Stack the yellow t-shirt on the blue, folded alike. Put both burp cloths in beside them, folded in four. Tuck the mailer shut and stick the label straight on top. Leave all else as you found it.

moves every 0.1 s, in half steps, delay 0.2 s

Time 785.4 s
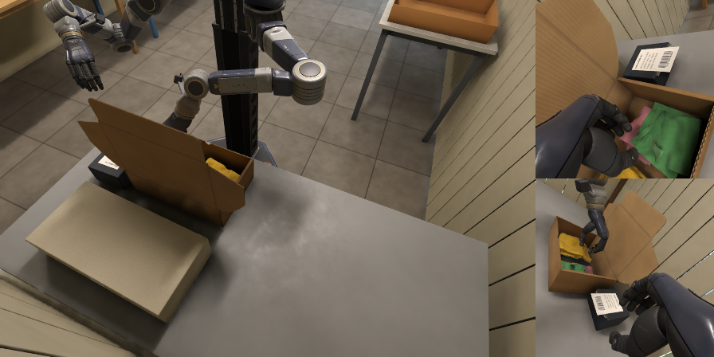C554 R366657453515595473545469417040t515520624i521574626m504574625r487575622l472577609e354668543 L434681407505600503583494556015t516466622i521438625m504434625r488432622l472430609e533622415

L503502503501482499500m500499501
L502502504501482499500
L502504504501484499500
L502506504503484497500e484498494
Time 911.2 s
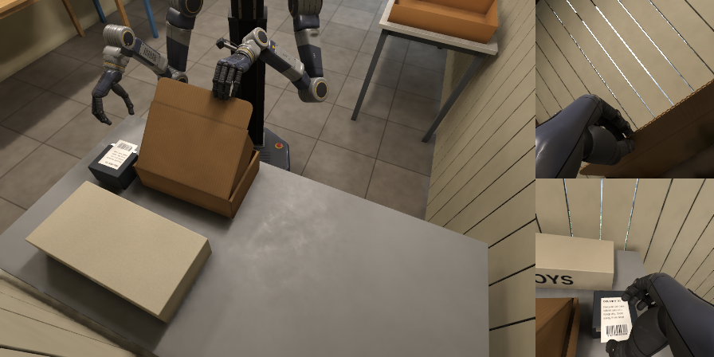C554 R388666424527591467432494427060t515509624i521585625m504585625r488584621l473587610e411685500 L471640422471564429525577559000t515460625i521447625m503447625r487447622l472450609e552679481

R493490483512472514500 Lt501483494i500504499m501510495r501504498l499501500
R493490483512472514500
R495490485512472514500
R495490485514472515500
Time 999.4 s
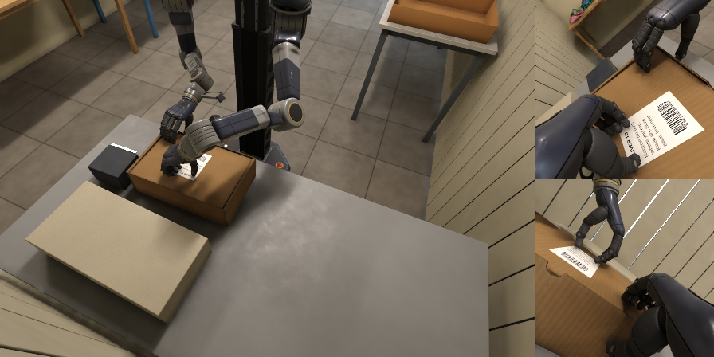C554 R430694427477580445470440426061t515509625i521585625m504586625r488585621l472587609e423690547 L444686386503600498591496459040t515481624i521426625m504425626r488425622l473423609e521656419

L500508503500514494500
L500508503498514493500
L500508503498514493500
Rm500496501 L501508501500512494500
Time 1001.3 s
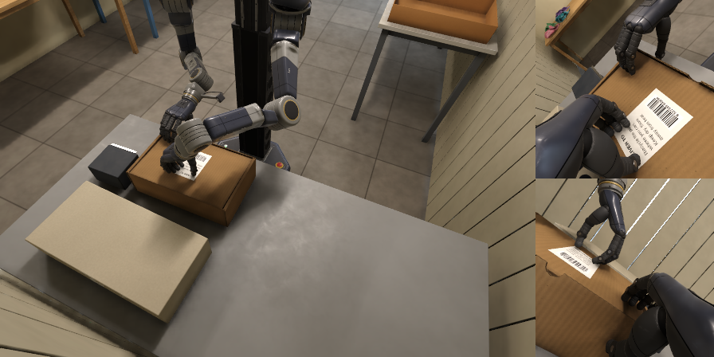C554 R430693427477580444470440426061t515509625i521584625m504585625r488585621l472587609e423690547 L445686389507600495582491444041t515481624i521426625m504425625r488425622l473423609e518653418

L509506516
L508508515
L507508517
L508508518
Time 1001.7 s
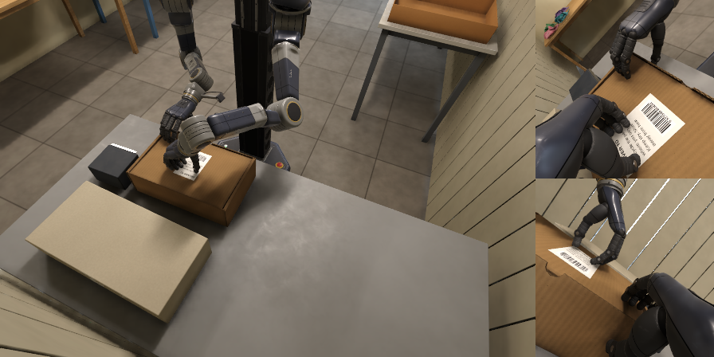C554 R430693427477580444470440426061t515509625i521584625m504585625r488585621l472587609e423690547 L446686391507600495582491444040t515481624i521426625m504427625r488425622l473423609e520655419

L508508518
L509508516m500495501
Rm501493500 L509508516
Ri501500500 L508508518m500494501
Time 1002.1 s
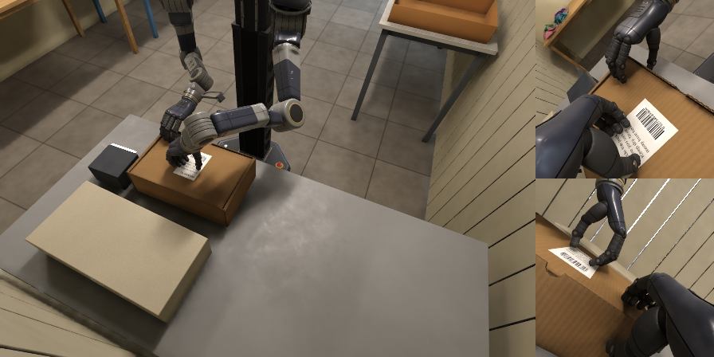C554 R430693427477580444470440426061t515509625i521584625m504585625r488585621l472587609e423690547 L447686395507600495582491444039t515481624i521426625m504427625r488425622l473423609e522658420

L508508518
L508508518
Rm500493500 L509508516m501495502
Ri499500500 L509508516
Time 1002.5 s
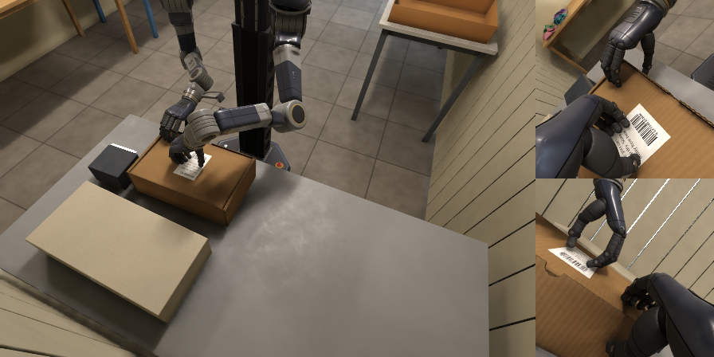C554 R430693427477580444470440426061t515509625i522584625m505585625r488585621l472587609e423690547 L449686398507600495582491444040t515481624i521426625m504426625r488425622l473423609e524660422

L508508518
L507506517
Rm500493499 L507506517i500500501
L508508518m500495503
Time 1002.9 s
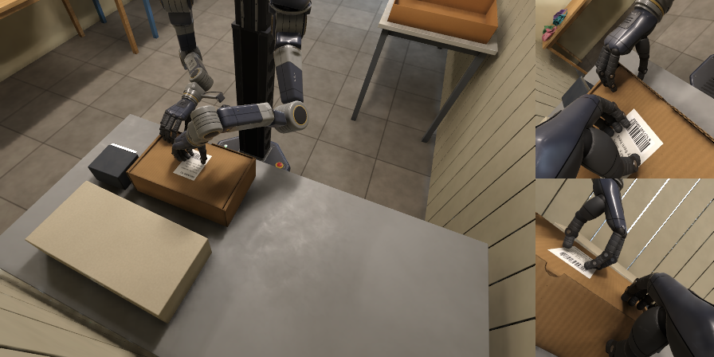C554 R430693427477580444470440426061t515509625i521584625m504585625r488585621l472587609e423690547 L450686401507600495582491444040t515481624i521426625m504425625r488425622l473423609e525662423

L508508518
L509508516
L509508516
Rm499493500 L508508518
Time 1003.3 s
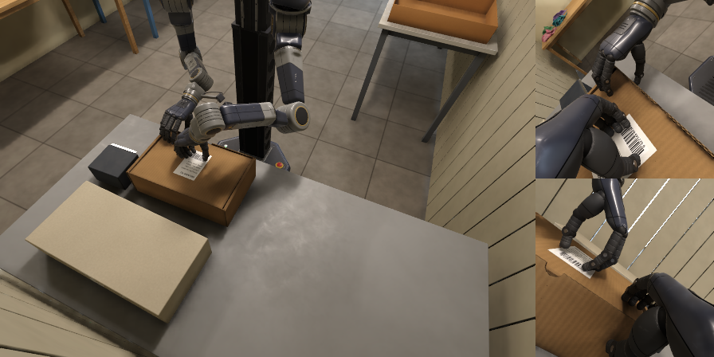C554 R430693427477580444470440426061t515509625i521584625m504585625r488585621l472587609e423690546 L452686404507600495582491444040t515481624i521426626m504426626r488425622l473423609e527663424

L508506515i500500499
L505506510
L503508505m501496501
hold
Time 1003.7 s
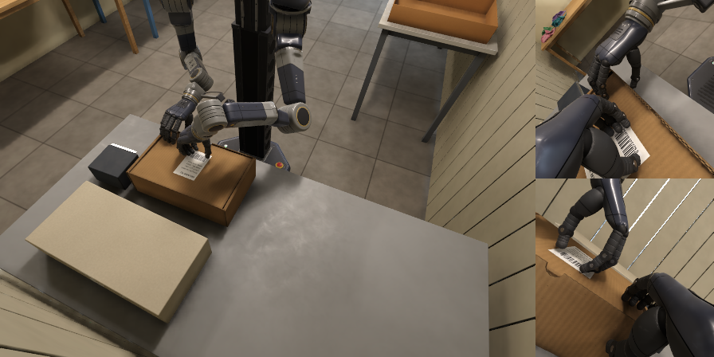C554 R430693427477580444470440426061t515509625i521584625m504585625r488585621l472587609e423690546 L453686406507600495582491444040t515481624i521426625m504425626r488425622l473423609e528665426

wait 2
L502506504
Rm501492500 L503506508
L505506512
L506506514
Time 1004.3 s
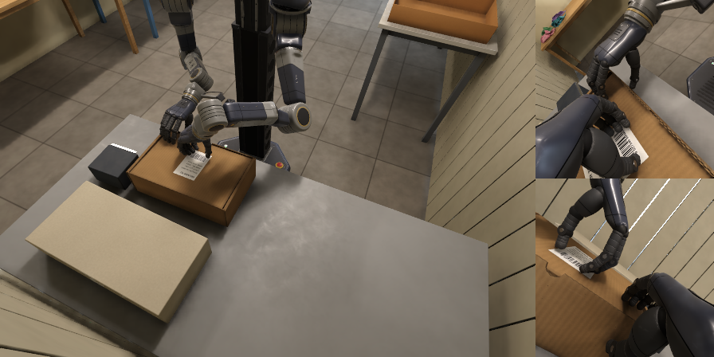C554 R430693427477580444470440426061t515509625i521584625m504585625r488585621l472587609e423690546 L453686407507600495582491444040t515481624i521426625m504425625r488425622l473423609e528665426

L509506511
Rm500492499 L512506505
L515506498501502496500m501497501
L518506495
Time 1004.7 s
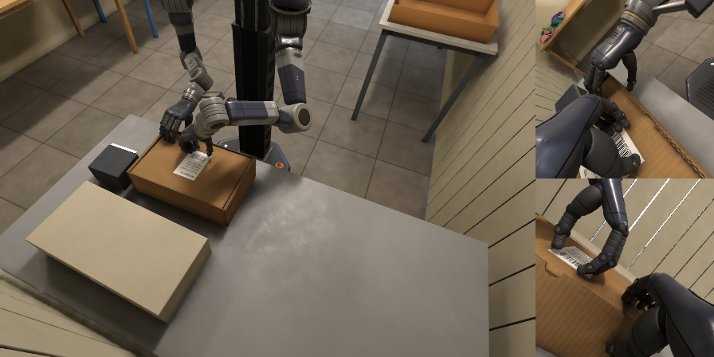C554 R430693427477580444470440426061t515509625i521584625m504585626r488585621l472587609e423690546 L455686409507600495582491444041t515481624i521426625m504424625r488425622l473423609e530666427

L518506495m501500501
L518506495m500502501
L518506492m500503501
L518504492m500504500
